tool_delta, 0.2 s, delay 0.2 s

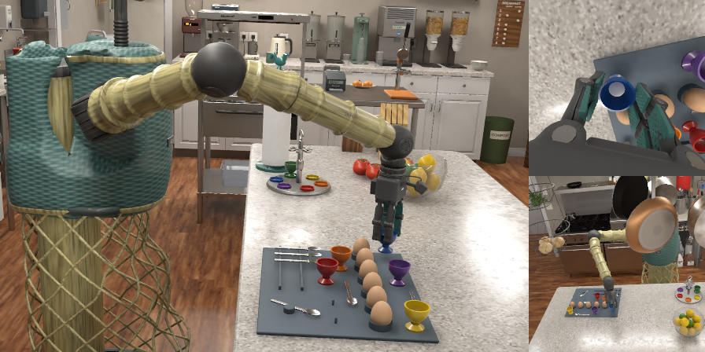R 332 583 1556, 0 100 0, -50 0 -87, 48. Base. Camera 665, 1 28 96, 100 -4 0

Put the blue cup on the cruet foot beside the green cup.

R424463473500499499492 B500500500
